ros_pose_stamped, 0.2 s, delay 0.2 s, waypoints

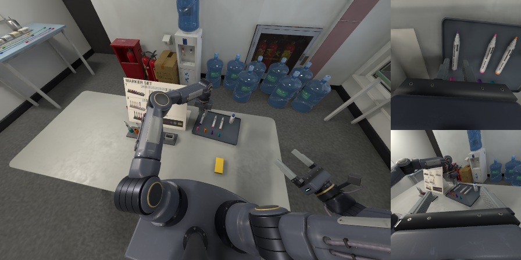R 313 -280 287, 73 68 -11, 64 -73 -24, 110. L 641 113 65, -6 0 -100, -7 -100 0, 29. Base. Head 14 56. Camera 42 16 761, 54 14 -83, 24 -97 0
right_pose: {position: {x: 0.3126, y: -0.2798, z: 0.2875}, orientation: {x: -0.722, y: -0.186, z: -0.585, w: 0.319}}
right_gripper: {position: 0.1100}
left_pose: {position: {x: 0.6411, y: 0.1128, z: 0.0652}, orientation: {x: -0.999, y: 0.034, z: 0.028, w: 0.001}}
left_gripper: {position: 0.0290}
base: {forward: 0.0000, left: 0.0000, turn_left: 0.000}
head: {pan: 0.245, tilt: 0.977}

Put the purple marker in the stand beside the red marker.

right_pose: {position: {x: 0.3117, y: -0.2792, z: 0.2879}, orientation: {x: -0.722, y: -0.186, z: -0.585, w: 0.319}}
left_pose: {position: {x: 0.6414, y: 0.1135, z: 0.0585}, orientation: {x: -0.999, y: 0.031, z: 0.020, w: 0.001}}
base: {forward: 0.0002, left: -0.0004, turn_left: 0.000}
head: {pan: 0.243, tilt: 0.977}
